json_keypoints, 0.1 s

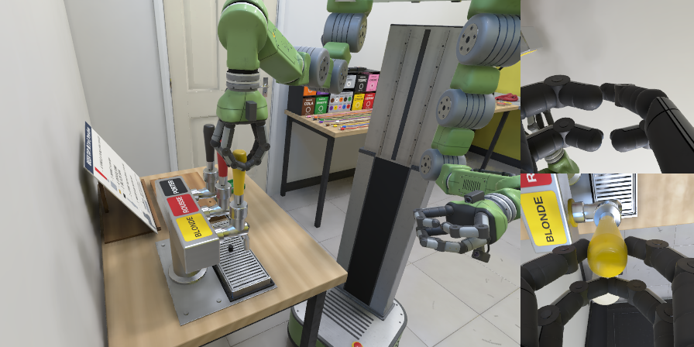R 645 -55 354, 0 0 -100, -93 36 0, 23, tips 18 -19 145, 18 20 146, -18 5 141, -18 -4 140. L 522 282 293, 92 -36 -16, 40 85 35, 0, tips 0 0 147, 18 -11 108, -18 -11 108, -18 11 108. Base. Camera 1010 352 605, -64 -62 -45, -71 70 4
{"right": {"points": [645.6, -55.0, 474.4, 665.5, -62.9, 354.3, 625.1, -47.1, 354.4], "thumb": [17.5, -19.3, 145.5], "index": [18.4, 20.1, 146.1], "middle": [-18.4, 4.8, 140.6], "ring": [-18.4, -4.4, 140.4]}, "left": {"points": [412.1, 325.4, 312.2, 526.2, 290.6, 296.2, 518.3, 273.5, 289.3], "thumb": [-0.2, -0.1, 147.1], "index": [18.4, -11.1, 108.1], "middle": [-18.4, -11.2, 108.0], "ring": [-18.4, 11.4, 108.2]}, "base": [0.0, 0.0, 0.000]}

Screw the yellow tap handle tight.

{"right": {"points": [649.5, -57.1, 475.6, 660.6, -65.5, 355.6, 637.7, -48.7, 355.6], "thumb": [18.0, 17.0, 124.8], "index": [18.4, -30.1, 111.2], "middle": [-18.4, -27.3, 116.9], "ring": [-18.4, 27.8, 116.7]}, "left": {"points": [411.8, 325.6, 312.1, 525.9, 290.7, 296.0, 518.0, 273.7, 289.1], "index": [18.4, -11.7, 108.7], "middle": [-18.4, -11.8, 107.8], "ring": [-18.4, 11.4, 108.7]}, "base": [0.1, 0.0, 0.000]}
